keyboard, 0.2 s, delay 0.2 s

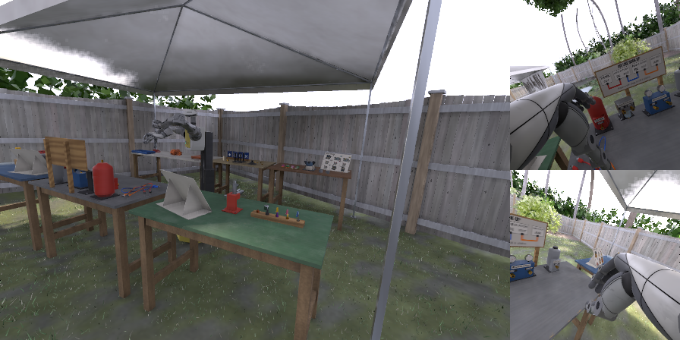R -1245 189 2460, -35 87 -34, -93 -37 2, 23, tips 15 31 134, 25 71 135, 7 71 135, -11 43 71. L -1035 190 2117, -42 87 -26, 30 40 86, 104, tips 9 10 133, 25 -112 135, 7 -113 135, -11 -113 131. Base. Camera 586, 1 19 98, 100 -4 0

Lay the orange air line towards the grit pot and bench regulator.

B 46 -12 5.2
